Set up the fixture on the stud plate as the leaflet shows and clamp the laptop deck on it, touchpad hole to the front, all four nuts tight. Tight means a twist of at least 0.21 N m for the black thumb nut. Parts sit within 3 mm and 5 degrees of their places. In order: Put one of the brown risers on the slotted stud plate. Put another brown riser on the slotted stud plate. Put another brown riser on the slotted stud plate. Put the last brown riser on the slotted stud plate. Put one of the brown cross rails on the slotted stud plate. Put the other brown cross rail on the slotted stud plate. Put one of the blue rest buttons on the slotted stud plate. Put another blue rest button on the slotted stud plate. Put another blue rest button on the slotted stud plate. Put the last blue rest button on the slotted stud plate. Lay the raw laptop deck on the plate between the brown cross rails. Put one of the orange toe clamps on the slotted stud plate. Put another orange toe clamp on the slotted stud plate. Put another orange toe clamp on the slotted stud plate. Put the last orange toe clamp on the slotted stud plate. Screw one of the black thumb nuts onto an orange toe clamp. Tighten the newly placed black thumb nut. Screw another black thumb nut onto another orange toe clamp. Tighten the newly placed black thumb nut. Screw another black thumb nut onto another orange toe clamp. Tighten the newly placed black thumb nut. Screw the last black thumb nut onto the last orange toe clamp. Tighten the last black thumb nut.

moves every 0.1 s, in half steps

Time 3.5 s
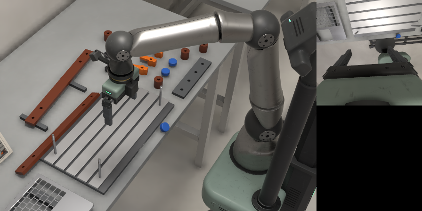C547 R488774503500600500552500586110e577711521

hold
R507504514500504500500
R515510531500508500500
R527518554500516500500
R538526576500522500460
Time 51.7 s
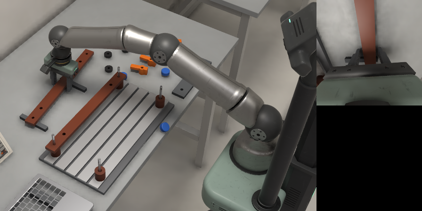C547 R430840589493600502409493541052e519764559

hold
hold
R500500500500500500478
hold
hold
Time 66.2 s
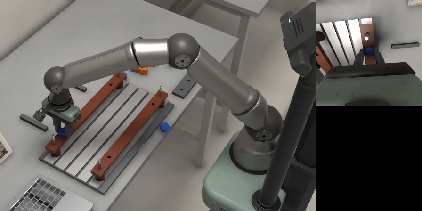C547 R442824522500600500414500551030e528739528

hold
hold
R500502500500500500517
hold
hold
hold
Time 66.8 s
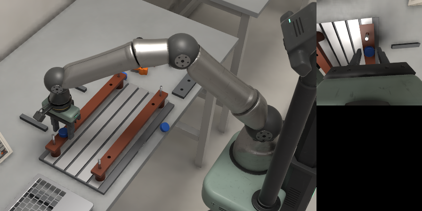C547 R442824522499600500414500551047e528739528

R500490500
R500476500
R508458517
R524446545500498498500
R538450576
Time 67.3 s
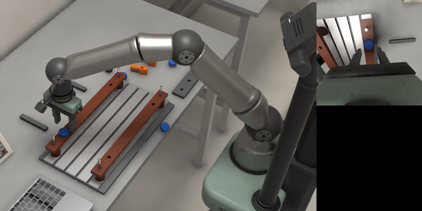C547 R444816527500600500413500550047e532736530

R551470600500496500500
R558484614
R561490617500496500500
R560492614500496500500
R560492614500496498500
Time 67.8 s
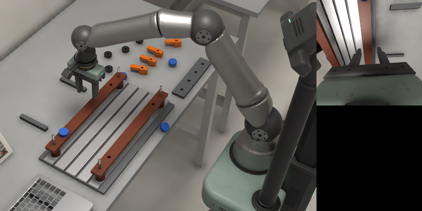C547 R460811557499600500412499547047e546727541

R559492616500496498500
R559492616500496500500
R559494616500496500500
R559498616500496500500
R554516605
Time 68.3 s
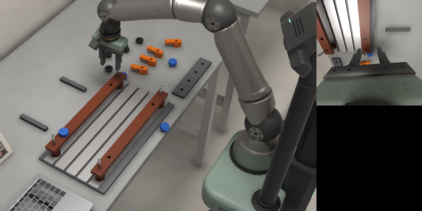C547 R476809590500600500410500543047e554724552

R544544586500498500500
R528570559e489518528
R518582536
R508576517
R504564507
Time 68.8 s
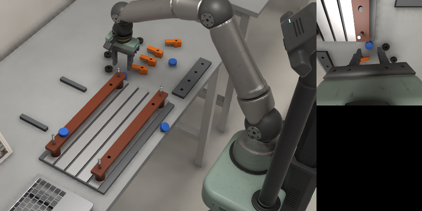C547 R484827604500600499409500542047e552729560

R501542502
R500518500
R500504500
hold
hold
hold
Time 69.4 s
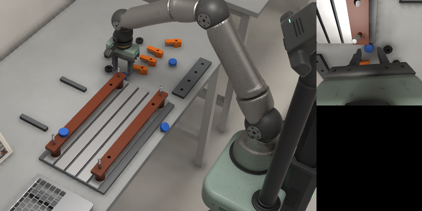C547 R484833605500600500409500543047e551730561

R500510500
R500520498
R500528498
R500526500
R502516500
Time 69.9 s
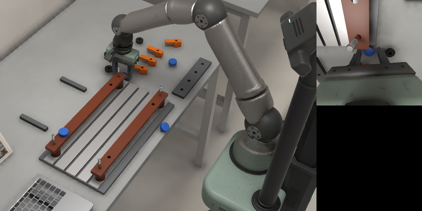C547 R484838604500600500409500542047e549732562

hold
R500500500
R498500500500498500478
hold
R500500500
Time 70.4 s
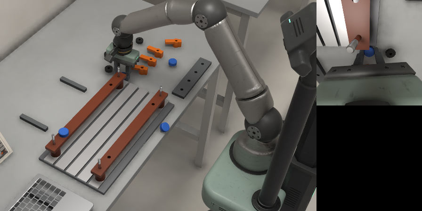C547 R484838604500600500409500542030e549732562

hold
R500498500
R500484500500500500493
R500464500500500500504
R500434498
R499408496
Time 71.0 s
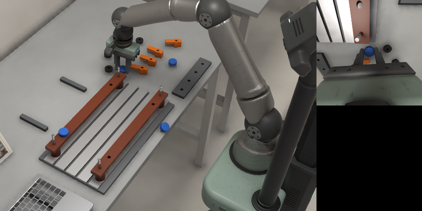C547 R484830604500600500409500542030e552729560

R495394488500502500500
R491394479
R485404461500504498500
R479420443500508498500
R470464422500510500500
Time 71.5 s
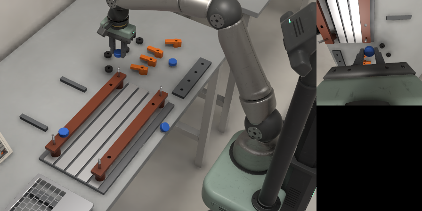C547 R480802593500600501411499546030e557723552

R468510413498510500500
R474550431498506500500
R484572457500504500500
R491570479
R496554491
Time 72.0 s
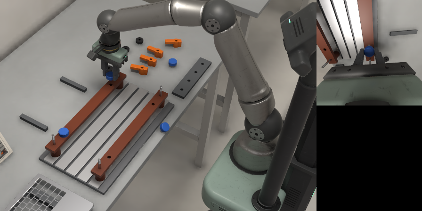C547 R475815580500600500414500550030e553724548

R500532498
hold
hold
R500500502
hold
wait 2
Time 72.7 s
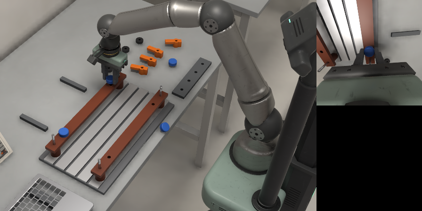C547 R475820580500600500414500550030e552725549

R500508500
R500518500
R500522500
R500520500
hold
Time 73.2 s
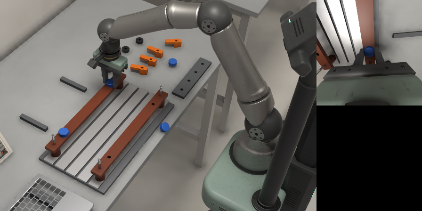C547 R475824580500600500414500550030e551726550

hold
hold
R500500500
R500500500500500500517
hold
hold
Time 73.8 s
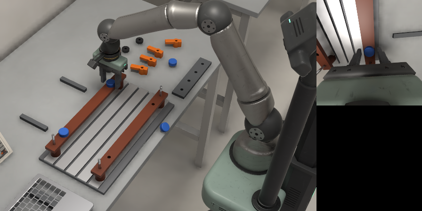C547 R475824580500600500414500550047e551726550

hold
R500498500
R500486500
R502470500
R512448509500504500500
R524432520500508500500
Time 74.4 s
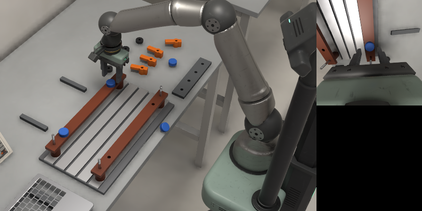C547 R477815581500600500415500552047e553724549

R546444539500512500500
R567470554500518500500
R576492565500520500500
R576504565500522500500
R576508565500522500500
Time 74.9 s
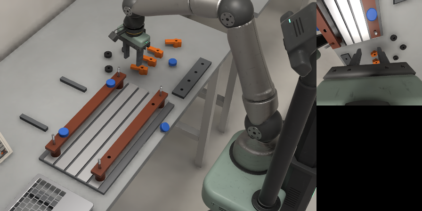C547 R496810597499600500426499567047e564719549

R578508565498522500500
R578508565500520500500
R576510567500520498500
R576510565500522498500
R576514565500522500500
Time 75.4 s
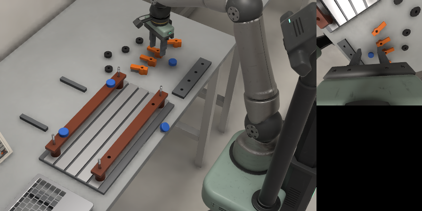C547 R517813615500600500441500581047e571718552

R571528560500520500500
R561546553500516500500
R544562538500512498500e487514528
R529568524500508498500
R514562512500504500500
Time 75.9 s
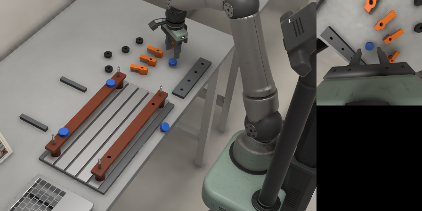C547 R530826626500600500450500587047e570721560

R507548506
R502526500
hold
hold
R498500500
hold
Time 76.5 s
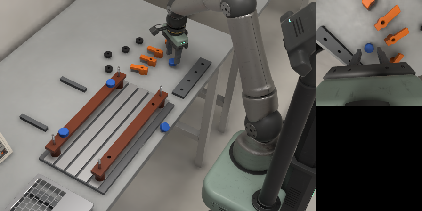C547 R531833626500600500451500587047e569722563

R500500500
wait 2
R500510500
R500520500
R500526500
R500526498
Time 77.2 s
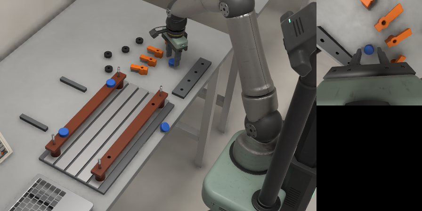C547 R531836626500600500451500587047e568724564

R500516498
hold
R500500500
R500500500500500500478
R500500500
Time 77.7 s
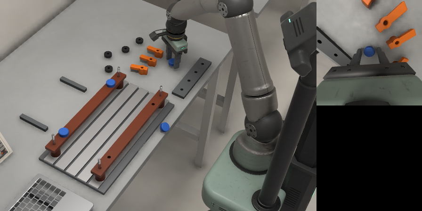C547 R531839626500600500451500587032e567724565

hold
hold
R500492500
R500480500500500500493
R499458496500498500504
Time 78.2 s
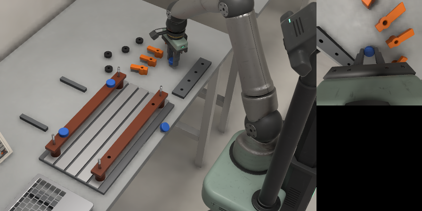C547 R531836626500600500451500587030e568723564

R496434484500496500500
R491424463500492500500
R484430440500488500500
R479446422500484500500
R477460414500480498500
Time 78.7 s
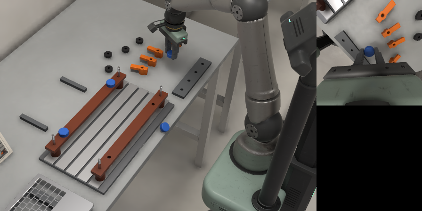C547 R527819614499600500443499582030e575716550

R476468409499478498500
R474470407498478500500
R475472405500480502500
R475472405500480500500
R474472407498478500500
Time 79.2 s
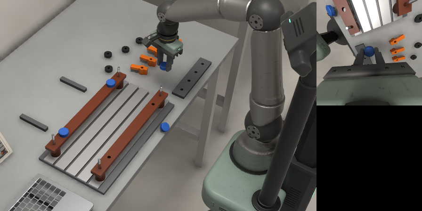C547 R520810587500600501428499569030e583711536

R474472409498478500500
R474480407498480500500
R474494407500480500500
R479520422500482500500
R485550445498486500500
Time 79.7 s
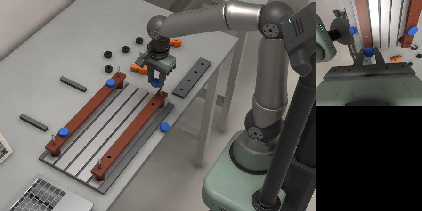C547 R513808563500600501416500554030e587710529

R489562468
R495554486500498502500
R501536496
R500516500
hold
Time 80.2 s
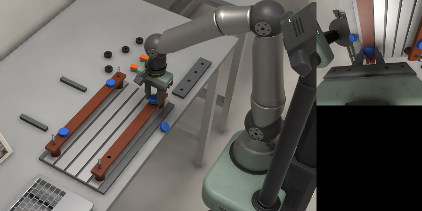C547 R512820558500600500414500551030e582711531

hold
hold
hold
R500508500
R502518500
R502522500
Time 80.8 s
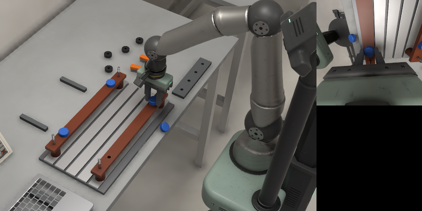C547 R512822558500600500414500551030e581711532

R500518500
R500512500
R500504500
hold
hold
R500500500500500500517
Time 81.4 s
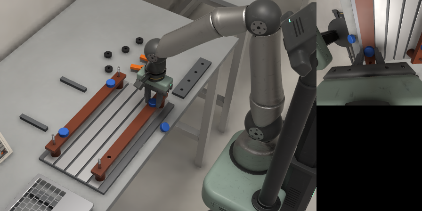C547 R512824558500600500414500551030e580711533

hold
hold
hold
R500498500
R500486500
R502470499500504500500
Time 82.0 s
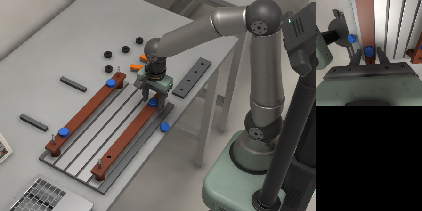C547 R512824558500600500414500551047e581711532

R508458492500528498500
R513454483499554496500
R517470475500574494500
R521494472500586494500
R521506472500590492500
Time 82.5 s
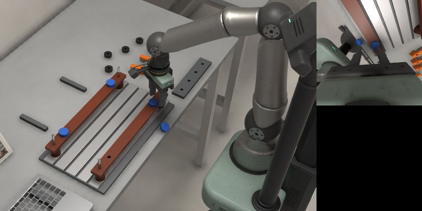C547 R516815553503600499452502588047e587710527

R521510472502590492500
R522514471504590493500
R522518471504590493500
R519538474504584491500
R516556477504572493500
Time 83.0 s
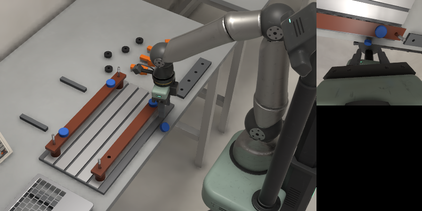C547 R522820546509600497535499594047e587710527

R512556486503544497500
R506544493500518498500
R500526498
R500510500
hold
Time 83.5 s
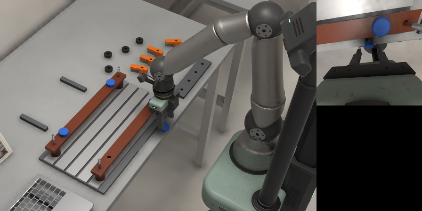C547 R523830544511599496554497584047e582711529

hold
hold
R500512500
R500526502500500498500
R500534502501498496500
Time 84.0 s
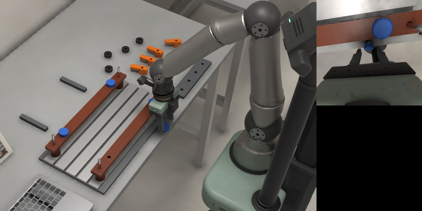C547 R523834544512599496553497585047e579711531

R502532500
R502520500
R500508500500500500478
hold
hold
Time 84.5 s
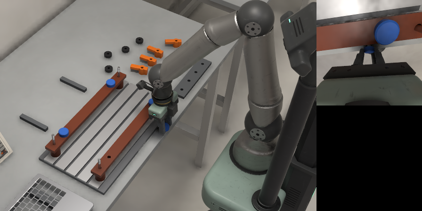C547 R523838544512599497553496585030e575712533

hold
R500496500
R500484500500500500493
R500468500500498500504
R497442497502494499500
R488418489503488497500
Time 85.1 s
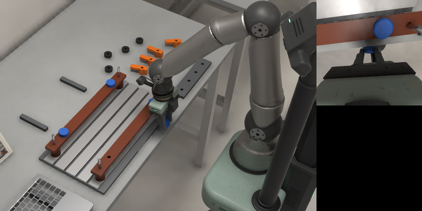C547 R523830544513599498551496586030e581711530

R469414469508468494500
R448426452516446487500
R434456436520430480500
R424486427519422474500
R418498423519420468500
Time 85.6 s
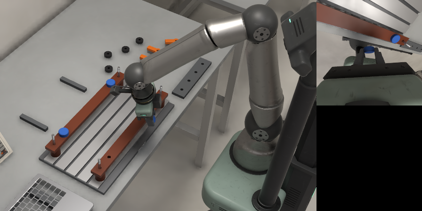C547 R509815530522595520499479598030e573712527

R420500424518422463500
R422500424515424458500
R422500424512428453500
R424502427511432449500
R431506433509440451500
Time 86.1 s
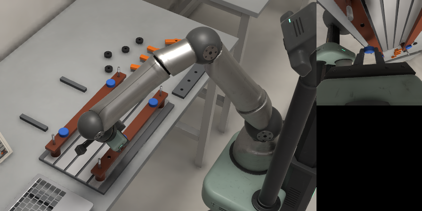C547 R487814509534578552428485568030e538730520

R448516452506458462500
R470522472504476476500
R488516489503488488500
R497508497
hold
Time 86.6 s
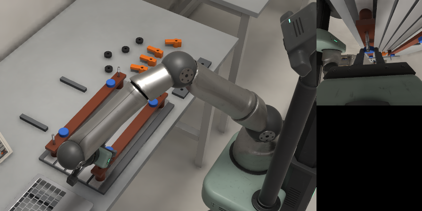C547 R479817502536569563413500550030e526742513

hold
hold
R502504500
R501510502
R501514502
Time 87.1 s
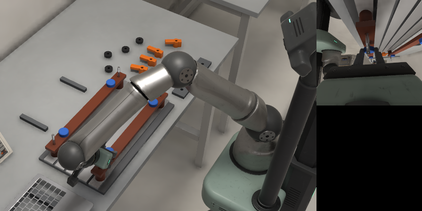C547 R479819502536569563414500550030e526742513

R500516500
R500516500
R500516500
hold
hold
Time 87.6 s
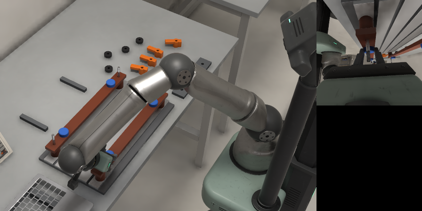C547 R479822502536569563414500550030e525744513

R500500500
hold
R500500500500500500517
hold
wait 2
R500498500
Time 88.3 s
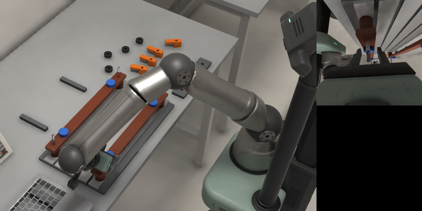C547 R479823502536569562414500550047e525744513

R500486500
R499470498500502502540
R493444488497510512540
R482430475496520524540
R468454455493540542523
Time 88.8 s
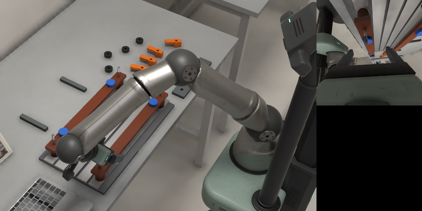C547 R477811499534574558418493557099e529740513

R454490439492558556500
R447512433489566559500
R447520431486570556500
R446524428481574551500
R446526428478576546500
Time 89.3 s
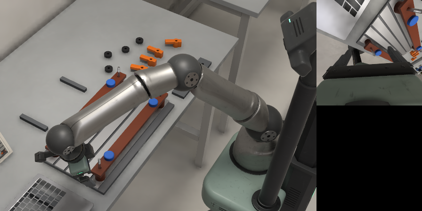C547 R463813481519593531479473594110e529740508

R448530429476578539500
R449534431473576534500
R457550443475566527500
R467562459479550517500e486514505
R480562474487528509500
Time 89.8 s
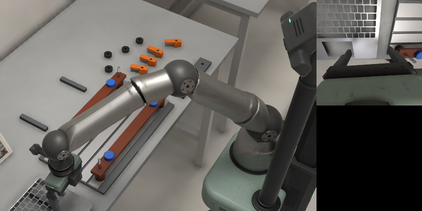C547 R451825464502600503546496589110e526744506

R492550490493512504500
R499530498
hold
R500502500
hold
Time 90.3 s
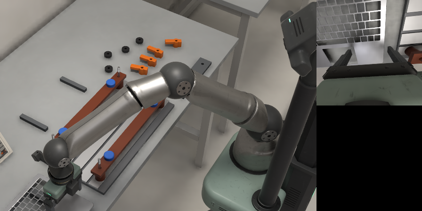C547 R450832463500600500551500586110e524746506

hold
R502510500
R502520500
R500526500
R500526500
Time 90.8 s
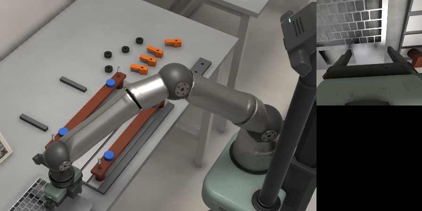C547 R450836463500600500550500586110e524747506

R502516500
R502506500500500500483
hold
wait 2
R500498500500500500492
R500484500
